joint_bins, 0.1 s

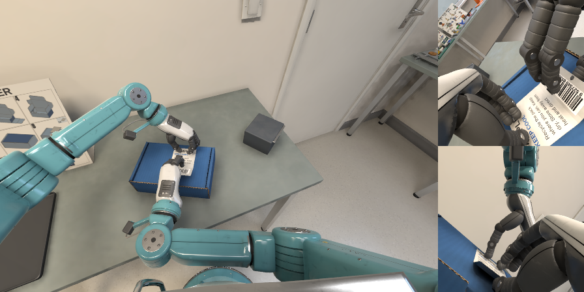R joints 31 -10 -83 84 120 95 -95, 429 98 102, 70 -11 -70, 70 -11 71, 20, tips 15 27 124, 21 62 125, 5 62 125. L joints 64 24 -60 73 89 -74 -62, 512 82 91, 1 0 -100, 14 99 0, 17, tips 16 -30 124, 21 -61 124, 4 -62 124. Torso joints 310. Base. Head -4 52. Camera 140 -5 579, 61 -4 -79, -7 -100 0

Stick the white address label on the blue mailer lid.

128 128 128 128 128 128 128 60 128 128 128 128 128 128 128 128 128 128 128 128 128 128 128 128 5 128 128 128 128 128 128 128 128 128 128 128 128 128 128 128
